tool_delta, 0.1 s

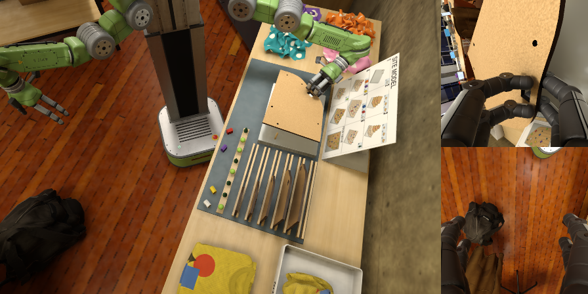R -625 806 516, 0 100 0, 96 0 -27, 126, tips 18 -74 147, 18 74 147, -18 74 147, -18 -74 147. L 381 886 667, -66 58 -48, 47 82 33, 0, tips 18 22 147, 18 13 122, -18 17 117, -18 23 146. Base. Camera 1028, 1 90 43, 100 -1 0

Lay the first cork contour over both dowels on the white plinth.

R500500500 L500502501499499500500t500484494i500506499m500503499r500491497 B500500500
